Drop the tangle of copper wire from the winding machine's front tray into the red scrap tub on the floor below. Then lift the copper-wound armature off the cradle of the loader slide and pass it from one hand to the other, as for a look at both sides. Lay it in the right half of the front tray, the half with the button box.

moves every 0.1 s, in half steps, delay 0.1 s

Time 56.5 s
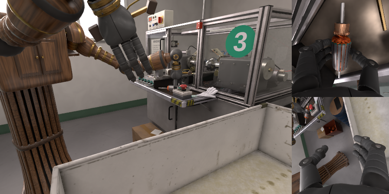C517 R492510359533580550522545414067t500457645i523542647m500542647r477542647e401492367 L551569516508597525471526408047t500533644i523468646m500469646r477470646e465531522

Lt500509500i500492500m500491500r500491500
Lt500509500i500493500r500491500
Lt500509500
Lt500508500
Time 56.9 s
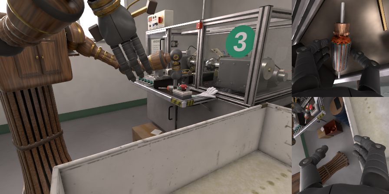C517 R492510359533580550522545414067t500457645i523542647m500542647r477542647e401491367 L550569516508597524471526408059t500539644i523462646m500461647r477462646e464531522

hold
Lt500506501
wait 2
L499498498t500503501
L498488497
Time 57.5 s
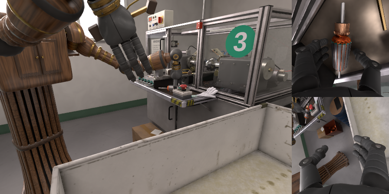C517 R492510359533580550522545414067t500457645i523542647m500542647r477542647e401491367 L550569516508597524471526408066t500544645i523460646m500460646r477460646e465531522

L497472492t500501500
L493452488500500497500t500497499
L486438485501500492500
L481428484502500486500t500497500
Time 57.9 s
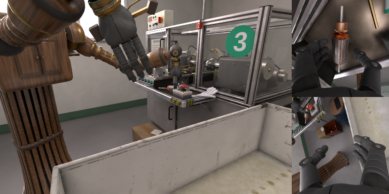C517 R492510359533580550522545414067t500457645i523542647m500542647r477542647e401491367 L549561513510596524471526408066t500544645i523460646m500460646r477460646e465531522

L475422484501500479500
L474424485502500476500
L474434485502500476500
L481452492501500482500
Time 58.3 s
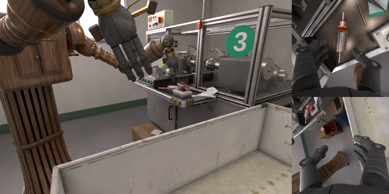C517 R492510359533580551522545414067t500457645i523542647m500542647r477542647e401491367 L545545510526593526476532408064t500542645i523460646m500460646r477460646e463531529

L489472496500500490500
L496488498499500496500
L499496498
hold
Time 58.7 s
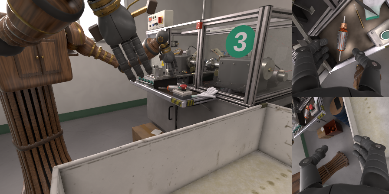C517 R492510359533580550522545414067t500457645i523542647m500542647r477542647e401491367 L543540509533591526478534408064t500542645i523460646m500460646r477460646e461531533

hold
hold
hold
L500500500
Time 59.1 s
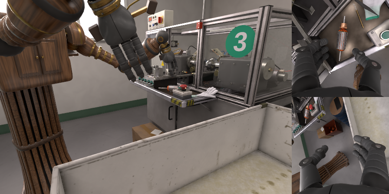C517 R492510359533580550522545414067t500457645i523542647m500542647r477542647e401491367 L542540509533591526478534408064t500542645i523460646m500460646r477460646e461531533

hold
L500500500
hold
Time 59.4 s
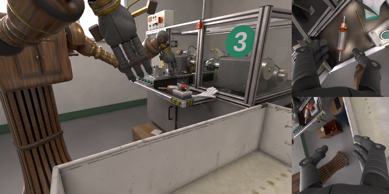C517 R492510359533580550522545414067t500457645i523542647m500542647r477542647e401491367 L543540509533591526478534408064t500542645i523460646m500460646r477460646e461531533

hold
hold
hold
hold
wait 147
done
